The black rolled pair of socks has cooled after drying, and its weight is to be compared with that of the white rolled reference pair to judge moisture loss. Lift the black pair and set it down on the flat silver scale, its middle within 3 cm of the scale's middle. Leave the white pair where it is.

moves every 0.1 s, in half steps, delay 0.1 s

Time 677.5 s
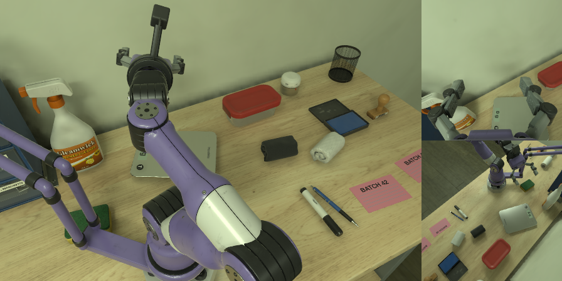C545 R469579388486527595597524507082

hold
R505504503498504500500
R513508505496508501500
R526518510491516502500
R541530518487526501500
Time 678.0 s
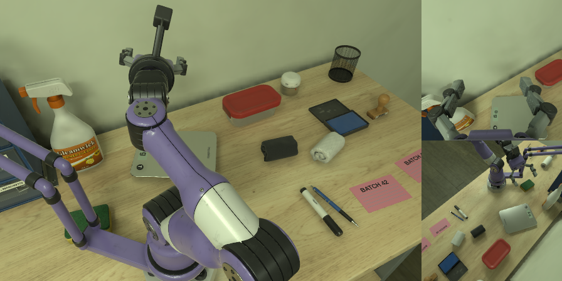C545 R471580389490529595597525502082

R558544524481536502500
R572556526475544502500
R579566523473548502500
R582570518471550501500
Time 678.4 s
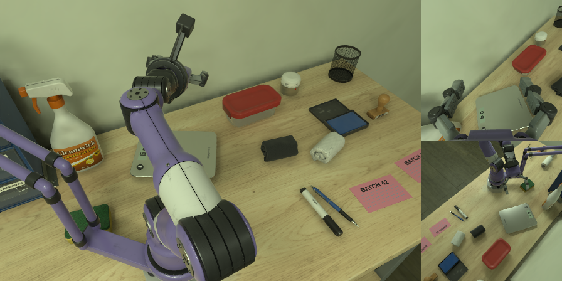C545 R484591394516544588593524471082

R582572511471550501500
R581572507473550502500
R579574505473548502500
R580578501473548502500
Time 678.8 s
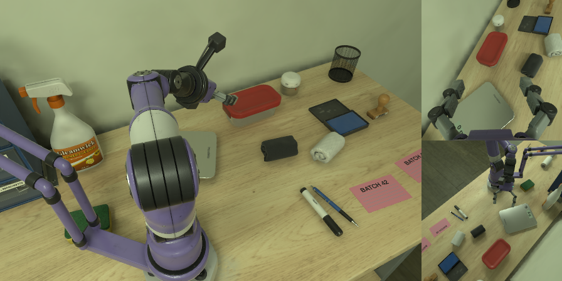C545 R502607397544561566575515435082

R578580500477546501500
R576580500482544500500
R575582504484542498500
R574582508488538497500
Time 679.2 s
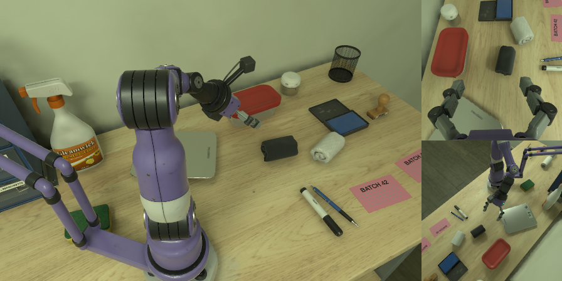C545 R519625397561570536548503412082

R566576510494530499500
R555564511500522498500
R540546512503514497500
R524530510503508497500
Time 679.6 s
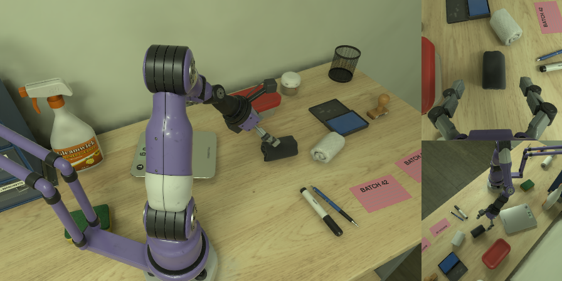C545 R533641399568571520529499404082

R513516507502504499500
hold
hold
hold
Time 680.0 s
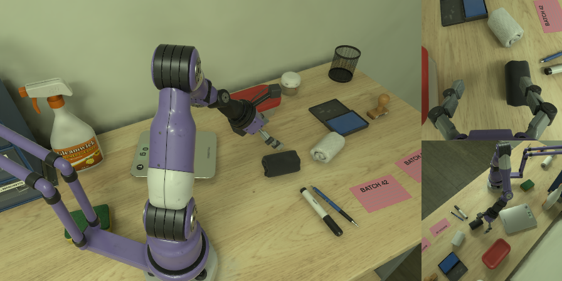C545 R535644400569570518526500403082

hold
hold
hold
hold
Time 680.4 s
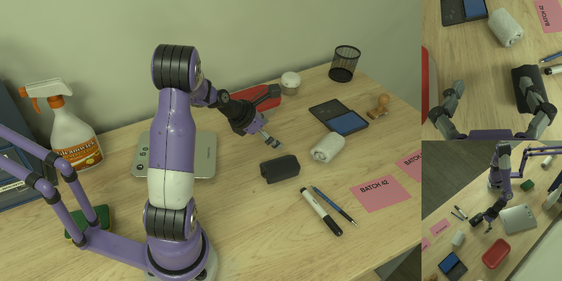C545 R535644400569570519526500403082

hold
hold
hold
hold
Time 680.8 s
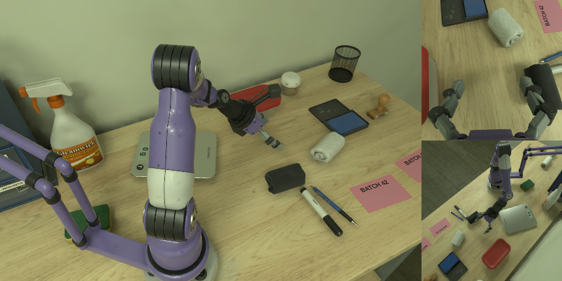C545 R535644400569570519526500403082

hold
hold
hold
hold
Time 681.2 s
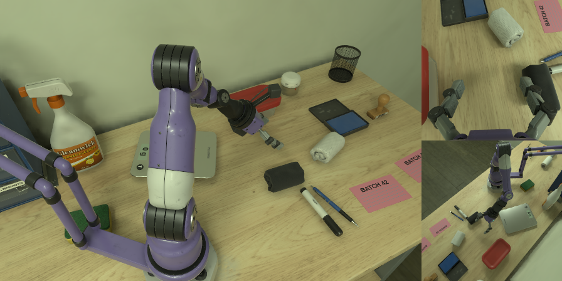C545 R535644400569570519526500403082

hold
hold
R503498488
R508498475500502500500
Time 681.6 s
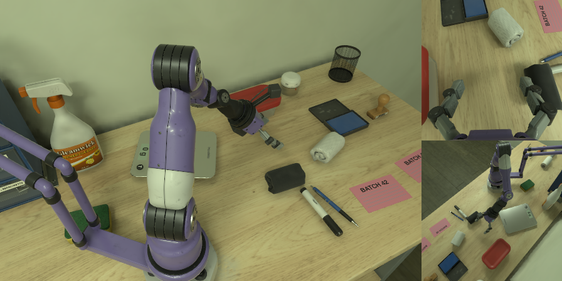C545 R535644400569570519526500403082

R517498455500504500500
R524502434500506500500
R527512422500508500500
R527524424500510500500
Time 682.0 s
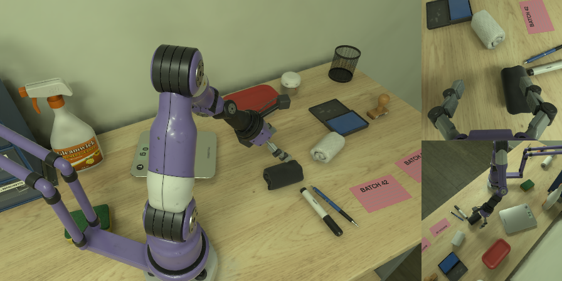C545 R539644388570570517523500403082

R518540443
R508552465498504500500
R502552482
R499544494500500500460
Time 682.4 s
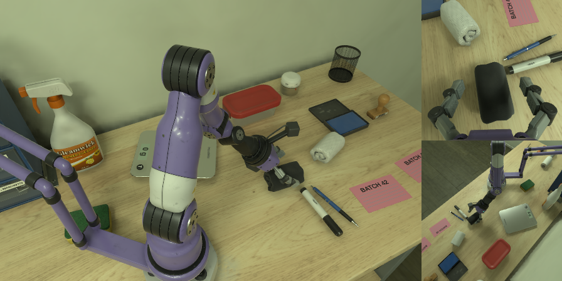C545 R543653377570570514519500402082

R500530498500500500460
R500516500500500500460
R496504499
R494498499500500500460
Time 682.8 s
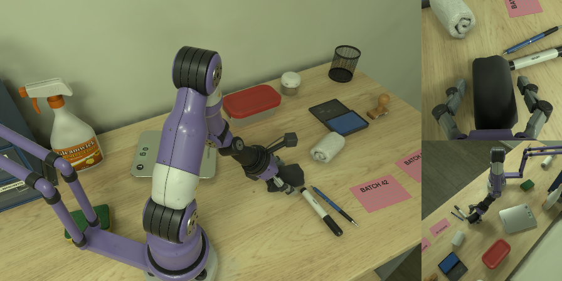C545 R543659377570570514519500402070

R496498499
hold
hold
hold
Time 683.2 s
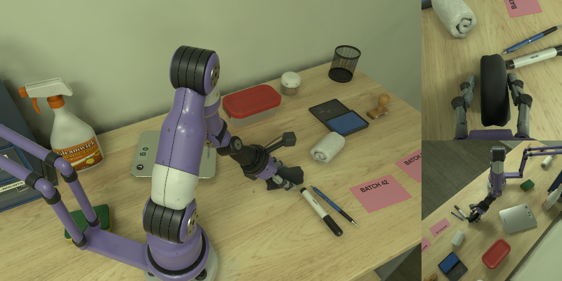C545 R542658377570570514519501402046

hold
hold
hold
R500492500
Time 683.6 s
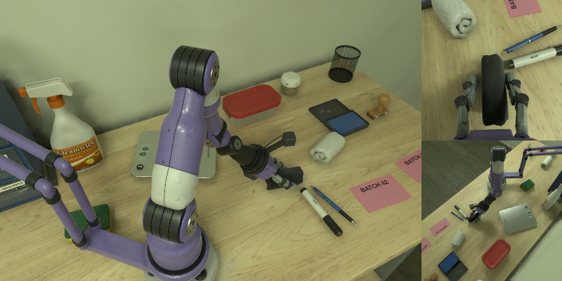C545 R542658377570570514519500402043

R497478503500498500490
R485456511500494500500
R468440521500488500500
R444438536500476500500
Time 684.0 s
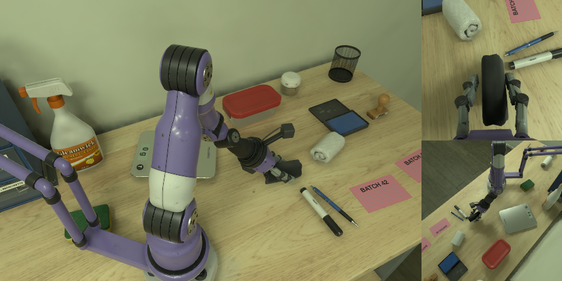C545 R539651378570570516522500402042

R423442547500468500500
R407456552500462500500
R399470552500458500500
R394482546500458500500
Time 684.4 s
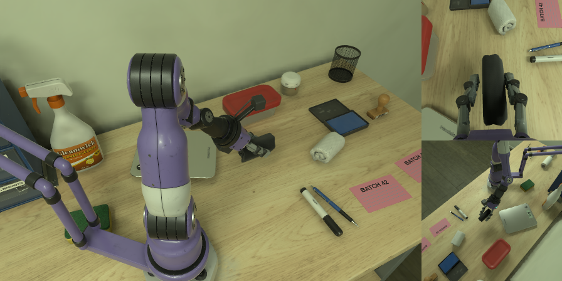C545 R522640388564570533546500411040

R389490541500456502504
R387498534500456502500
R386504530500456500500
R385514524500454500500
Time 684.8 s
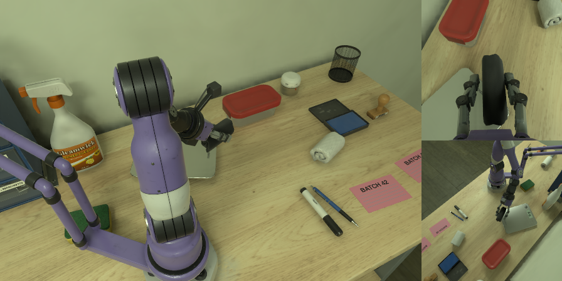C545 R498638397551570551571500430040

R389524518500456502500
R405532510500464502500
R425538504500472502500
R454534503500482502500
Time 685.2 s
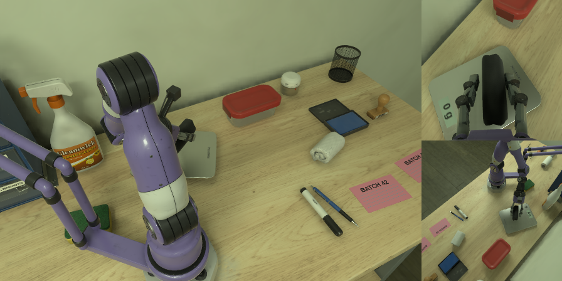C545 R476643400534569563588499453041

R479526501500492502500
R492516498500496502500
hold
R500500500
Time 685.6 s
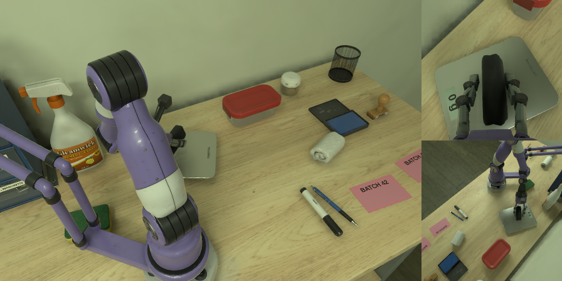C545 R471648400529570565591500459041

hold
hold
R500506500
R500514500
R500520500
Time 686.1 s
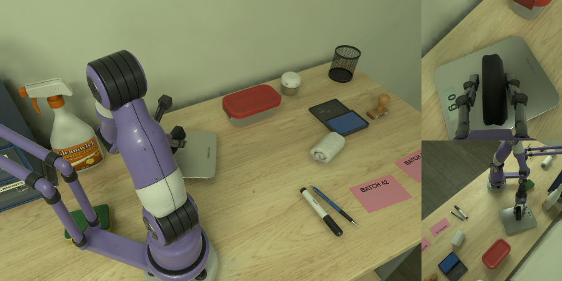C545 R471649401529570565591500459041

R500522500
R500516500
R500510500
hold
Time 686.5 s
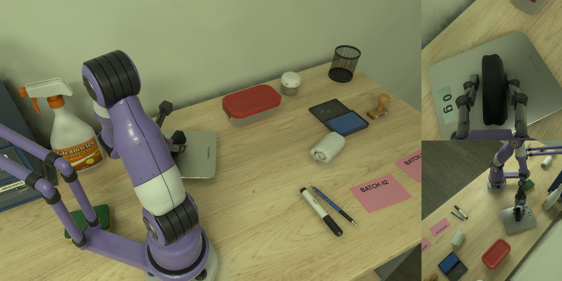C545 R471653401529570565591500459041

hold
R500502500500500500540
R500502500500500500540
R500502500500500500540
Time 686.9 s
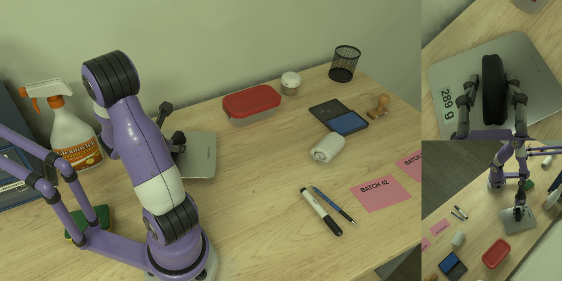C545 R471653401529570566591500459041

R500500500500500500539
hold
R500500500
R500498500
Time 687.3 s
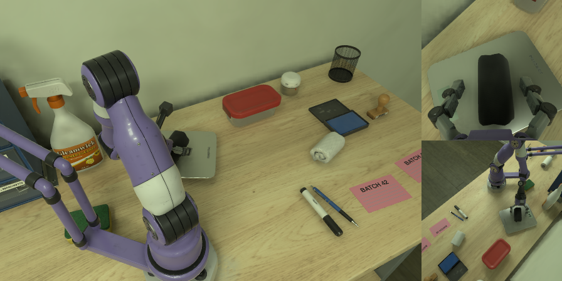C545 R471653401529570566591500459082

R500490500
R500476500
R500452500
R500434500
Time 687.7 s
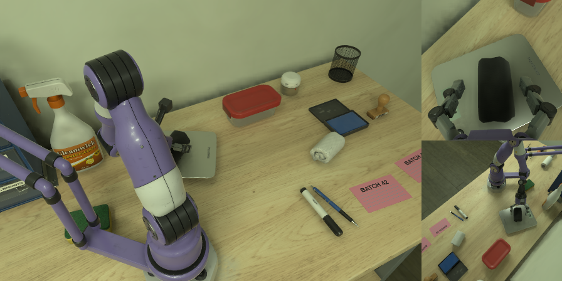C545 R471649401529570565591500459082

R500426500
R501428502
R501446502
R500466500
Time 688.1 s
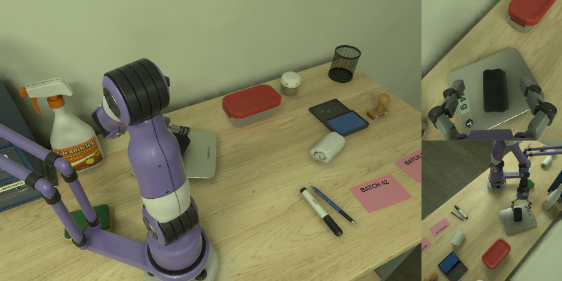C545 R471634401529570565591501459082

R500484500
hold
hold
hold
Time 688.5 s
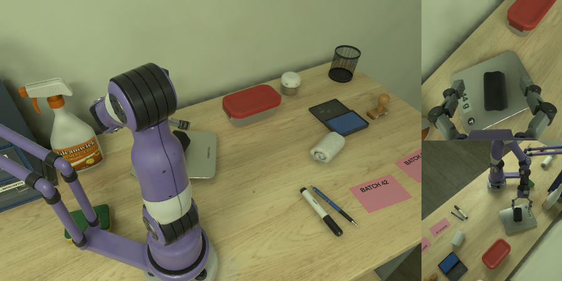C545 R471631401529570565591500459082

hold
hold
hold
hold
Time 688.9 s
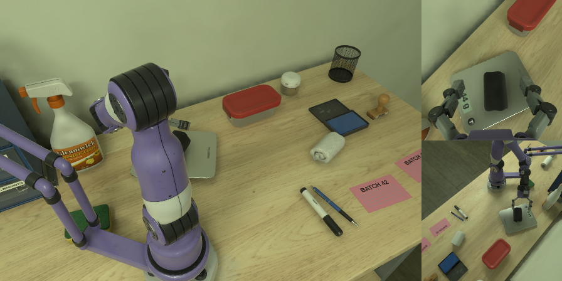C545 R471631401529570565591500459082

hold
hold
hold
hold
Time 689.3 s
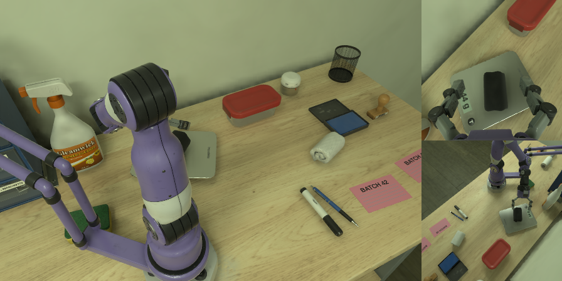C545 R471631401529570565591500459082

done
